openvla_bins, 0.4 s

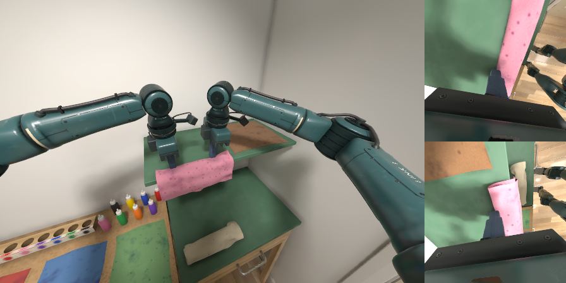R 1 43 498, -11 80 59, 38 58 -72, 0. L -127 71 449, 0 79 62, 36 58 -73, 0. Base. Head -12 30. Camera 1462, 0 -87 -50

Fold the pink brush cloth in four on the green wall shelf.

122 120 140 128 128 128 1 122 121 140 128 128 128 0 128 128 128 128 128
